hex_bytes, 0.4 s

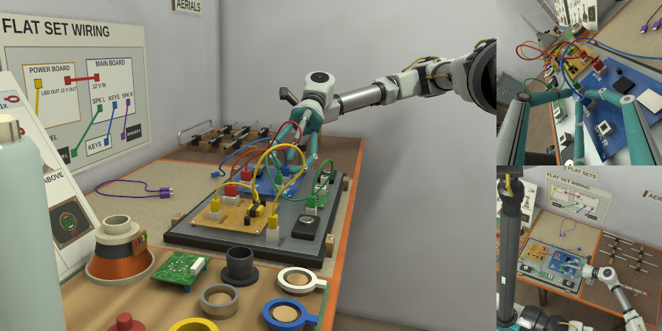R 85 232 788, -34 44 -83, -14 85 51, 20, tips 0 -20 199, 13 10 201, -11 6 202. Base. Camera 1042, 0 29 96, 100 -1 0

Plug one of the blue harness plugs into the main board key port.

800800800800800800D0680080080097F8E78576AD85785A800800800
